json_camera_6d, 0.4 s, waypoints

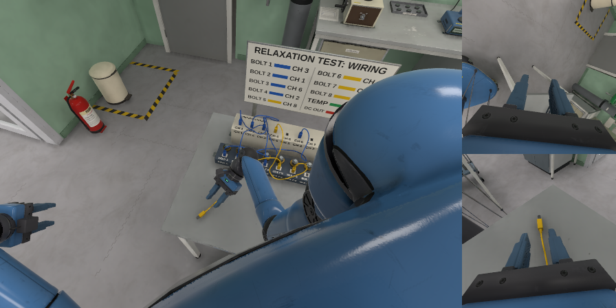R -69 184 885, -59 77 23, -67 -63 38, 36. L -522 172 635, 2 4 100, 5 -100 4, 40. Base. Head -36 57. Camera 1750, 0 -54 -84
{"right": {"position": [-0.069, 0.184, 0.885], "rotation": [-0.441, -0.073, -0.895, -0.673, -0.633, 0.383], "gripper": 0.036}, "left": {"position": [-0.522, 0.172, 0.635], "rotation": [-0.999, -0.048, 0.025, 0.049, -0.998, 0.041], "gripper": 0.040}, "base": [0.000, 0.000, 0.000], "head": [-0.624, 0.995]}

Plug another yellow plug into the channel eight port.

{"right": {"position": [-0.073, 0.187, 0.887], "rotation": [-0.455, -0.109, -0.884, -0.656, -0.630, 0.415], "gripper": 0.036}, "left": {"position": [-0.522, 0.172, 0.635], "rotation": [-0.999, -0.048, 0.025, 0.049, -0.998, 0.040], "gripper": 0.040}, "base": [0.000, 0.000, 0.000], "head": [-0.621, 0.995]}
